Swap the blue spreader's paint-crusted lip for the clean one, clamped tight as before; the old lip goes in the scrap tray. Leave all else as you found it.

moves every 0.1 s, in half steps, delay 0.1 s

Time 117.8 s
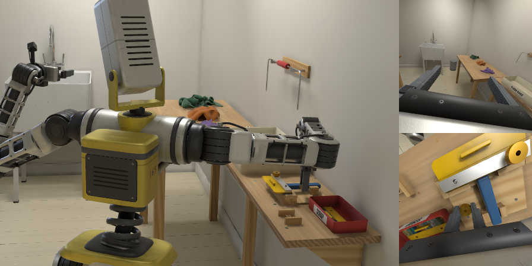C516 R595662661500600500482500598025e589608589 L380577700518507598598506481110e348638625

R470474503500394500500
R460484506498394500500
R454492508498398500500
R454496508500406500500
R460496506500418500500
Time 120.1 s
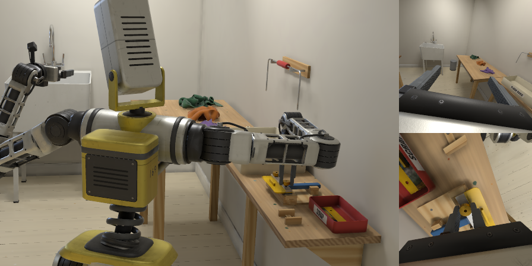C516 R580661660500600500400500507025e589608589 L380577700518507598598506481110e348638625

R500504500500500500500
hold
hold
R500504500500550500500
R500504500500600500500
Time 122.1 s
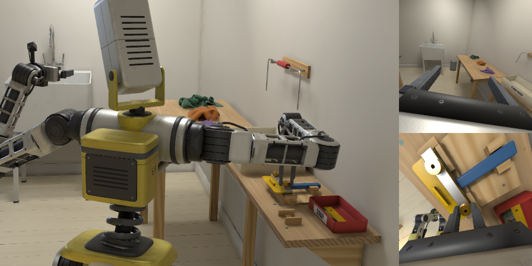C516 R580661660500600500592500462025e589610589 L380577700518507598598506481110e348638625

R500504500500624502500e500498502
R500504500500624500500
R500504500500624500500
R500504500500624502500
R500504500500624502500
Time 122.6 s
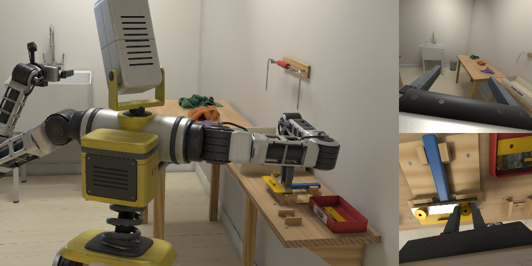C516 R580661660500600500507500400025e589610589 L380577700518507598598506481110e348638625

R500504500500624500500
R500504500500624500500
R500504500500624500500e500500500
R500506500500616500510
R500504500500574500500
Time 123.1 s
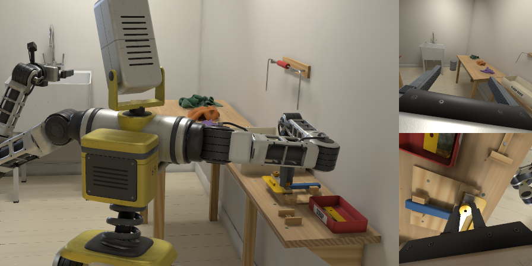C516 R580661660500600500414500449035e589611589 L380577700518507598598506481110e348638625

R500502500500528500500
hold
R500500500500492500500
R500500500500452500500
R500500500500406500500
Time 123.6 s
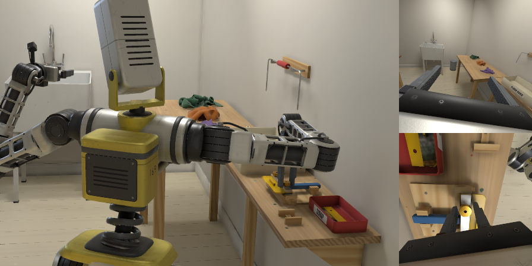C516 R580662660500600500415500447035e589611589 L380577700518507598598506481110e348638625

R500500500500382500500
R500500500500378500500
R500500500500378500500
R500498500500378500500e500494502
R500498500500378500500
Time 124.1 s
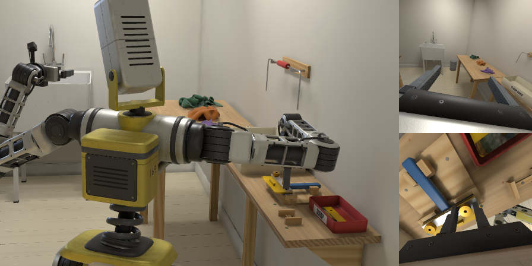C516 R580662660500600500508500400035e589610589 L380577700518507598598506481110e348638625

R500500500500378500500
R500502500500378500500
R500500500500376500500
R500500500500376500500
R500500500500378500500e502490498
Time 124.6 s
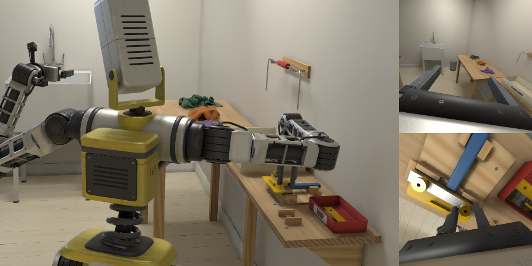C516 R580661660500600500593500463035e589610589 L380577700518507598598506481110e348638624

R500500500500378500500
R502498500502378500500
R500498500500378500500
R500500500500378500500
R500500502500378500500
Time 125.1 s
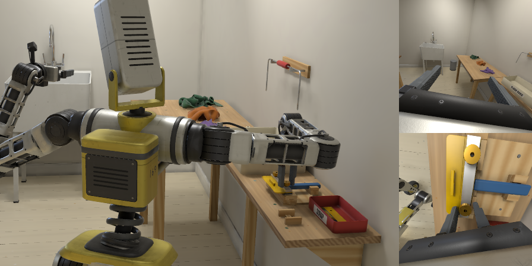C516 R580661660500600500574500567035e589609589 L380577700518507598598506481110e348638625

R500500500500378500500
R500500500500378500500
R500500500500376500500
R500500500500376500500
R500498500500378500500
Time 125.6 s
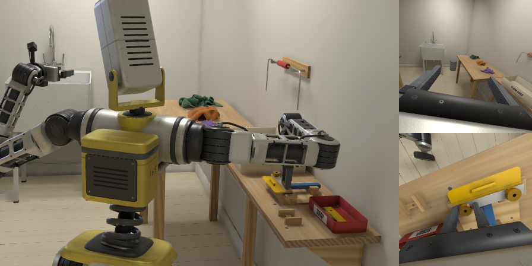C516 R580661660500600500472500596035e589609589 L380577700518507598598506481110e348638625

R500498500500378500500e500494502
R500500500500378500500
R500500500500378500500
R500500500500386500465
R500500500500426500500
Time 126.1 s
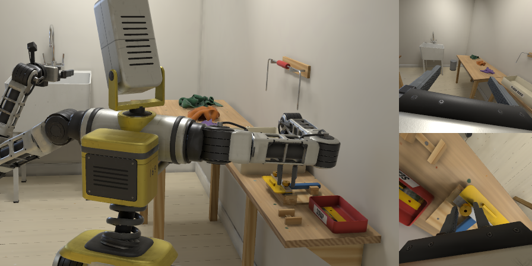C516 R580661660500600500402500519024e589608588 L380577700518507598598506481110e348638625

hold
hold
hold
hold
R500500500500550500500
R500500500500598500500
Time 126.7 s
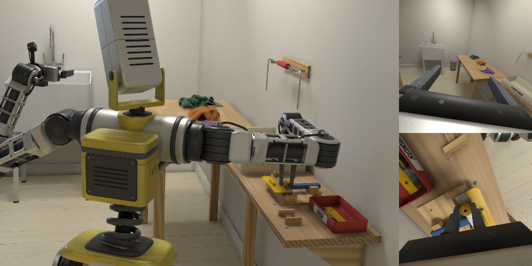C516 R580661660500600500402500520024e589609588 L380577700518507598598506481110e348638625

R500500500500620500500e500496502
R500500500500622500500
R500500500500622500500
R500500500500622500500
R500500500500624500500
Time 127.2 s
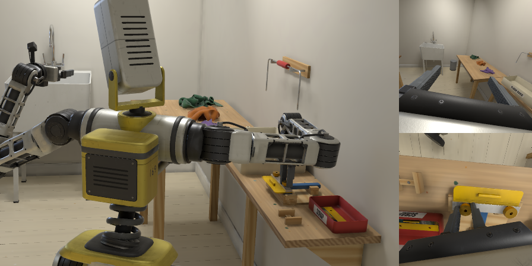C516 R580661660500600500474500596024e589609589 L380577700518507598598506481110e348638625

R500500500500624500500
R500500500500622502500
R500500500500622502500
R500502500500622500500e500496502
R500502500500622500500
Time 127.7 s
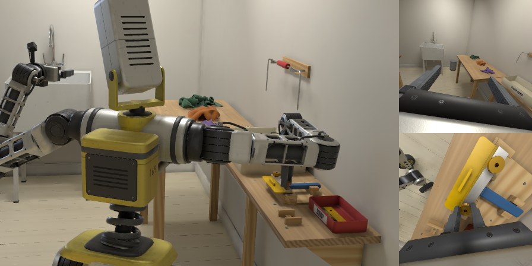C516 R580661660500600500575500566024e589609589 L380577700518507598598506481110e348638625

R500502500500622500500
R500502500500624500500
R500502500500624500500
R500502500500622500500
R500502500500622500500
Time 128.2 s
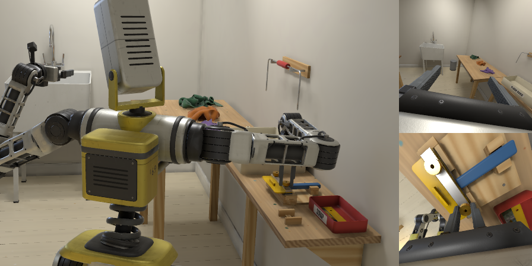C516 R580661660500600500592500461024e589610588 L380577700518507598598506481110e348638625

R500502500500622500500
R500502500500622500500e500498502
R500502500500622502500
R500502500500624502500
R502502500500624500500
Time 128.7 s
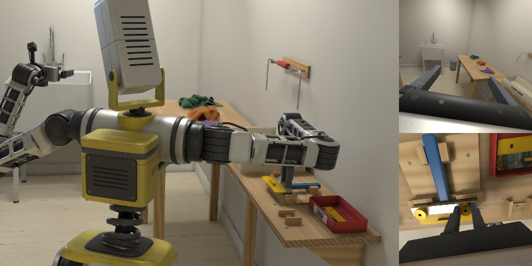C516 R580661660500600500506500400024e589610589 L380577700518507598598506481110e348638625

R502502500500622500500
R500502500500622500500
R500502500500622500500e500496502
R500502500500614500511
R500502500500574500500
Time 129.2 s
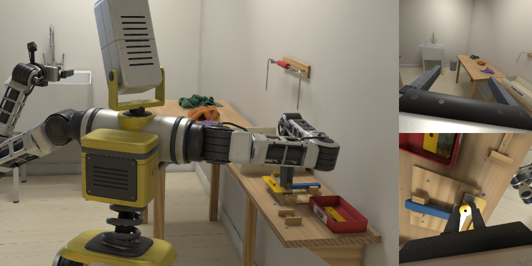C516 R580661660500600500414500449035e589610589 L380577700518507598598506481110e348638625

hold
R500498500500504500500
R500498500500492500500
R500500500500450500500
R500500500500406500500
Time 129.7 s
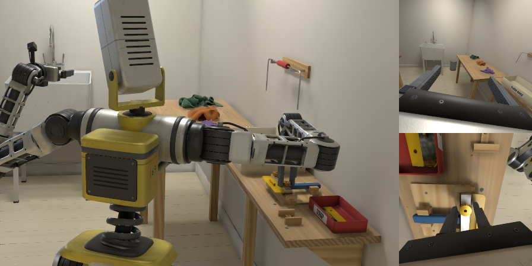C516 R580661660500600500415500447035e589610589 L380577700518507598598506481110e348638625

R500500500500382500500
R500500500500378500500
R500500500500378500500
R500500500500378500500
R500500500500378500500
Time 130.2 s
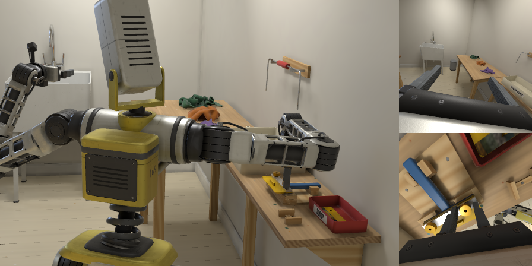C516 R580661660500600500508500400035e589610589 L380577700518507598598506481110e348638625

R500500500500378500500
R500500500500378500500e502490498
R500500500500376500500
R500498500500376500500
R500500500500378500500
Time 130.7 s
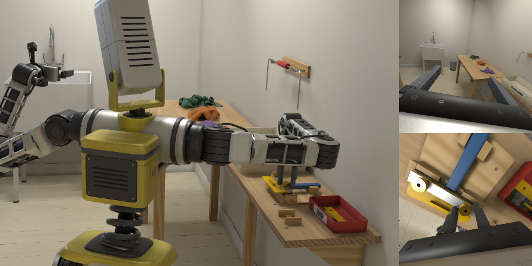C516 R580661660500600500593500463035e589609589 L380577700518507598598506481110e347638625

R500502500500378500500
R500500500500378500500
R500500500500378500500
R500500500500378500500
R500500500500378502500
